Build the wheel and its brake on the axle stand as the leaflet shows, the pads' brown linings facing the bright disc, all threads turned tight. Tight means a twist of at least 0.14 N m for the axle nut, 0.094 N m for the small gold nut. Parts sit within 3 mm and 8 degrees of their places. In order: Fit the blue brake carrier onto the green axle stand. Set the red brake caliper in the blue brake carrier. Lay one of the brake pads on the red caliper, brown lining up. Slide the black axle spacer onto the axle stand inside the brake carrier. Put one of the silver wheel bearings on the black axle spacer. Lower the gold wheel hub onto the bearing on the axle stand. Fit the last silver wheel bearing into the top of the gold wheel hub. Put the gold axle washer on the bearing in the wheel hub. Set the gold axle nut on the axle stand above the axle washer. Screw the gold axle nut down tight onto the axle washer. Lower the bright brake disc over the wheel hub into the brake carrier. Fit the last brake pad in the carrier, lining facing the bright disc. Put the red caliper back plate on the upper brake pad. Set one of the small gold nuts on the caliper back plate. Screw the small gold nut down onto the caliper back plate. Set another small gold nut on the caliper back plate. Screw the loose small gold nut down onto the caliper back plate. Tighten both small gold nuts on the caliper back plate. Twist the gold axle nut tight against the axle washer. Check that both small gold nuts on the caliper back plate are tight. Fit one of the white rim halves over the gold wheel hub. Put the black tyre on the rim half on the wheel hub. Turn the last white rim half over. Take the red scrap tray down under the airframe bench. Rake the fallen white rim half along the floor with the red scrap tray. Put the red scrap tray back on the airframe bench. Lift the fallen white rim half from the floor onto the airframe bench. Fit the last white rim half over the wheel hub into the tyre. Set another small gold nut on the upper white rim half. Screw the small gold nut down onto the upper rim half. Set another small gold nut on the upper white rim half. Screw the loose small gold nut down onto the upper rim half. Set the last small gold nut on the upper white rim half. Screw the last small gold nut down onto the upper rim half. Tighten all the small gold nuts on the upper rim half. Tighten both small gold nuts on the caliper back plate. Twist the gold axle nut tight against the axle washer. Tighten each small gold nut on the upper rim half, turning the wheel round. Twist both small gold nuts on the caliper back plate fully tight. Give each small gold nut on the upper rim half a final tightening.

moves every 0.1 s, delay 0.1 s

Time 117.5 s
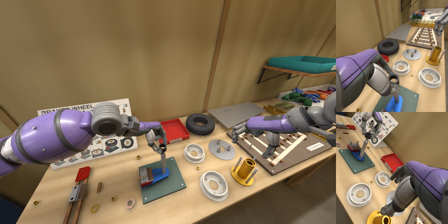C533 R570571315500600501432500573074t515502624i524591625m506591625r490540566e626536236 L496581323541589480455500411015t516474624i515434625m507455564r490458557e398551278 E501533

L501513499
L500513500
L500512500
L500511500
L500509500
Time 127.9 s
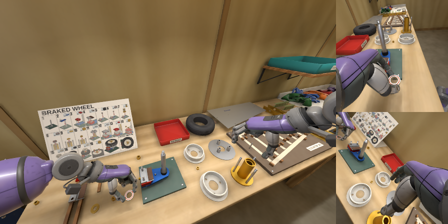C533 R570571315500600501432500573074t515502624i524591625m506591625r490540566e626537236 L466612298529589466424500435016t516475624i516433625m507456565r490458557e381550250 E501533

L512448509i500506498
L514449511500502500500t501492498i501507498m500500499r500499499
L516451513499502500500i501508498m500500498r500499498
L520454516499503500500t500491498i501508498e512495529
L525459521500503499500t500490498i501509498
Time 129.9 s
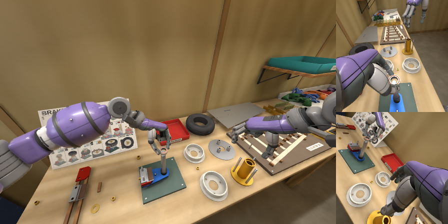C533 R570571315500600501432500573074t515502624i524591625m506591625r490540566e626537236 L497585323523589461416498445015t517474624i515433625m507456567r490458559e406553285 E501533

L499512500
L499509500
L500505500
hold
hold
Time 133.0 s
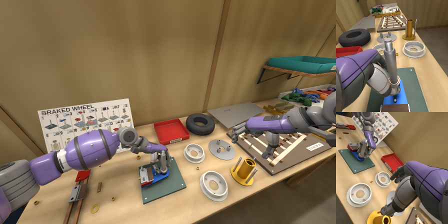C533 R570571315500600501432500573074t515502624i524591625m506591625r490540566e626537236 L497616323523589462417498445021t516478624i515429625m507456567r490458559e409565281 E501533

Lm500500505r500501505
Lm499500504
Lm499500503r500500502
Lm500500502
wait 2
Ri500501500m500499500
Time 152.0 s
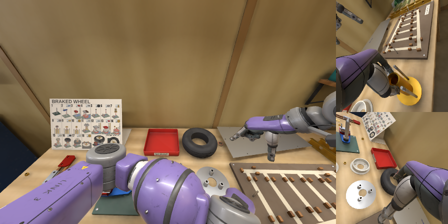C533 R570571315500600501432500573070t515487623i515601625m506543575r490540566e626537236 L546601276501600500424501435021t515478624i517430625m507455563r490457555e461566295 E501533

L481453507500502500500e488477511
L474452509t504472491e481475511
L472453510500502500500e477472510
L472453510500502500500e473460511
L470455510500502501500e469459509
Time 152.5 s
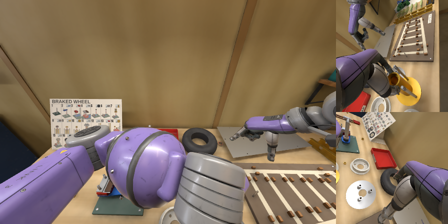C533 R570571315500600501432500573070t515487623i515601625m506543575r490540566e626537236 L535578280501600500422501438021t516478624i517430625m507455563r490457555e453554301 E501533

L468457511500502501500e467467503
L465461513499503500500e462478498
L461466514499503500500e455485494
L455473516500503501500
L452480517500503501500
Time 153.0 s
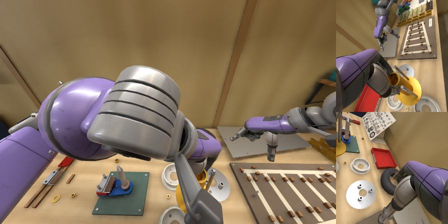C533 R570571315500600501432500573070t515487623i515601625m506543575r490540566e626537236 L516558287501600500419501441021t516478624i517430625m507455563r490457555e434539302 E501533

L450490518500503500500t504472492
L448496519500503500500
L449499518500503500500
L450499518499504501500e455511462
L448499519499504501500
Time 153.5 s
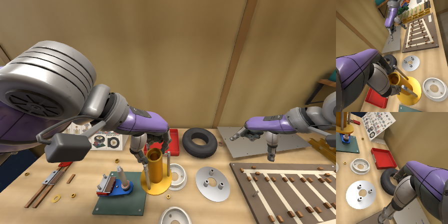C533 R570571315500600501432500573070t515487623i515601625m506543575r490540566e626537236 L490554296501600500416501446021t518478624i517430625m507455563r490457555e405541287 E501533

L449499519500503501500
L449500518500503500500
L450500517500504500500
L461506514
L473511510501502501500
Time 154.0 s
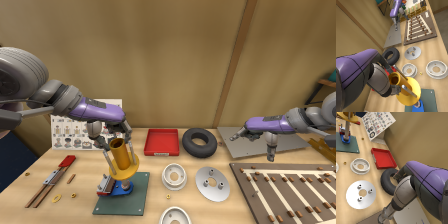C533 R570572315500600501432500573070t515487623i515601625m506543575r490540566e626537236 L464555306501600500412501452021t518478624i517430625m507455563r490457555e387543266 E501533

L487509505
hold
L500499500
hold
hold
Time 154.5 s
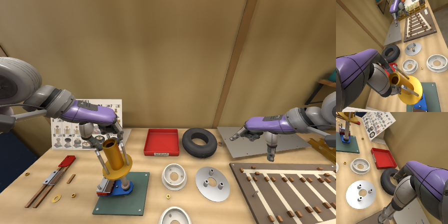C533 R570572315500600501432500573070t515487623i515601625m506543575r490540566e626537236 L459558308500600500412500453021t518478624i517430625m507455563r490457555e383543259 E501533

hold
hold
hold
hold
Lt501472491
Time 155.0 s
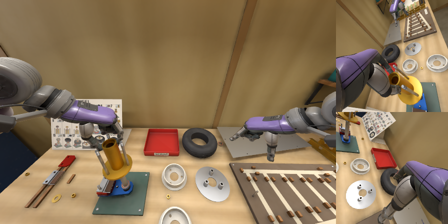C533 R570572315500600501432500573070t515487623i515601625m506543575r490540566e626537236 L459558308500600500412500453021t518478624i517430625m507455563r490457555e383543259 E501533

hold
hold
hold
hold
hold
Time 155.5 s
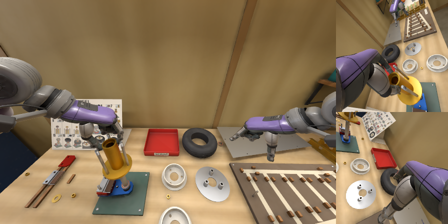C533 R570572315500600501432500573070t515487623i515601625m506543575r490540566e626537236 L459558308500600500412500453021t517478624i517430625m507455563r490457555e383543259 E501533

hold
hold
hold
hold
hold
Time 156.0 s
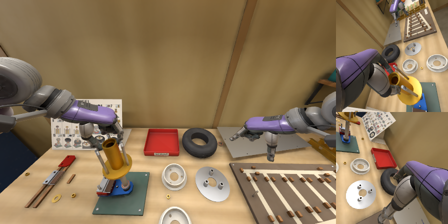C533 R570572315500600501432500573070t515487623i515601625m506543575r490540566e626537236 L459558308500600500412500453021t517478624i517430625m507455563r490457555e383543259 E501533

hold
hold
hold
hold
hold
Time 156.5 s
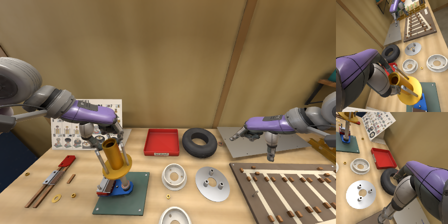C533 R570572315500600501432500573070t515487623i515601625m506543575r490540566e626537236 L459558308500600500412500453021t517478624i517430625m507455563r490457555e383543259 E501533

hold
hold
hold
hold
L500504499499500500500
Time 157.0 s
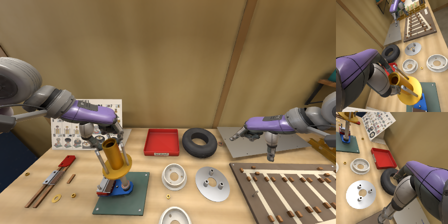C533 R570572315500600501432500573070t515487623i515601625m506543575r490540566e626537236 L459558308500600500412500453021t517478624i517430625m507455563r490457555e383543259 E501533

L500510499499501499500
L500514499
L500514500
L500514500
L500512500
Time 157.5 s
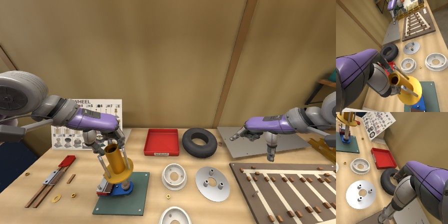C533 R570572315500600501432500573070t515487623i515601625m506543575r490540566e626537236 L459564308501600500411501453021t517478624i517430625m507455563r490457555e382544257 E501533

L500509499
L500507499
hold
L500500500
hold
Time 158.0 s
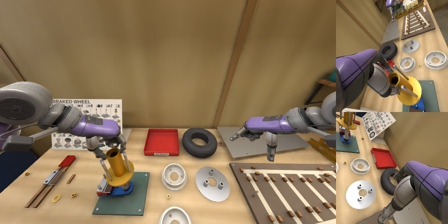C533 R570572315500600501432500573070t515487623i515601625m506543575r490540566e626537236 L459569307501600500411501454021t517478624i517430625m507455563r490457555e382545255 E501533

hold
hold
hold
L500500500
L500509500
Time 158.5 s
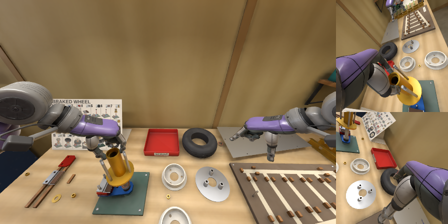C533 R570572315500600501432500573070t515487623i515601625m506543575r490540566e626537236 L459569308501600500411501454021t517478624i517430625m507455563r490457555e382545255 E501533

L500518500
L500523499
L500523499
L500524500
L500523500
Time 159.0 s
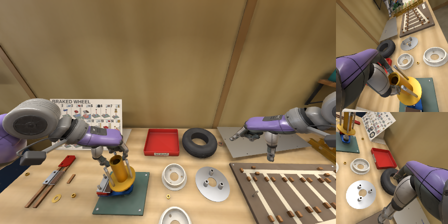C533 R570572315500600501432500573070t515487623i515601625m506543575r490540566e626537236 L459579307501600499411501454021t517478624i517430625m507455563r490457555e381547252 E501533

L500523500
L500521500
L500515500
L500507500
L500502500
